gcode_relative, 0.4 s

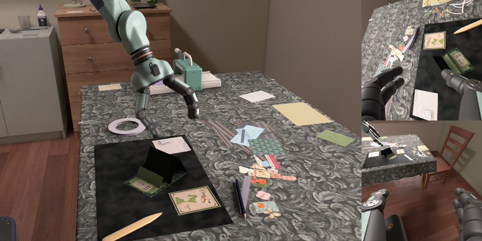R 474 17 237, 38 66 -65, 86 -50 -1, 152, tips 0 -92 177, 15 90 178, -15 90 178. L 398 752 140, 43 28 -86, 5 -96 -29, 93, tips 0 59 177, 15 -56 178, -15 -56 178. Camera 1233 421 549, -84 35 -41, 39 92 -1

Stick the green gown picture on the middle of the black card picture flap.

T1 G91 G1 X0.0 Y0.1 Z0.0
T2 G91 G1 X89.7 Y-7.3 Z2.6 A5.7 B3.0 C-2.7 S82.7
T2 M100 (thumb) 0.0 -10.9 -0.1
T2 M100 (index) 0.0 6.0 -0.5
T2 M100 (middle) 0.0 6.0 -0.5
